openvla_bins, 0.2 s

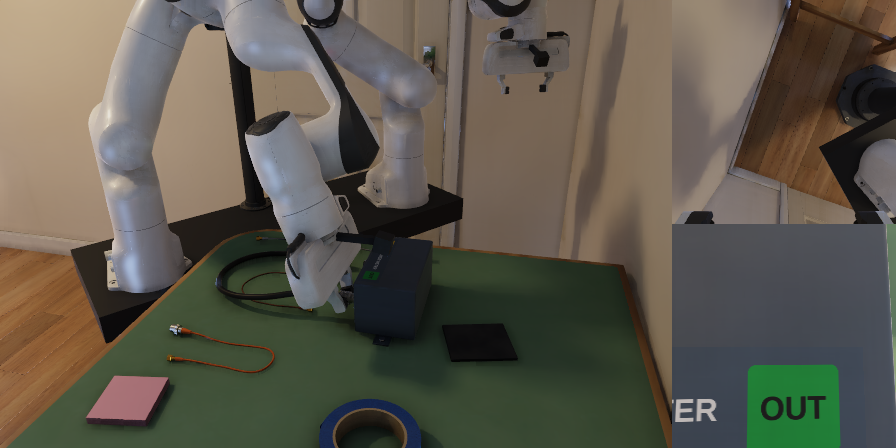R 11 110 828, 38 89 24, -31 37 -88, 27. L 456 -329 1325, 5 96 28, -100 6 -3, 80. Camera 495, -4 -90 -43

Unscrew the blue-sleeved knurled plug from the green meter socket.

127 128 127 192 135 108 87 128 128 128 128 128 128 255
